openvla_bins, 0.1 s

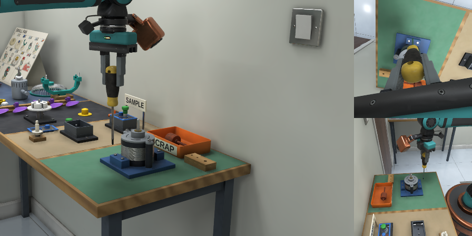R -160 -94 1129, -4 97 25, -89 -14 42, 31. Camera 442, 4 -97 -25

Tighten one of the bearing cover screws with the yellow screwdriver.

130 124 134 129 88 118 51
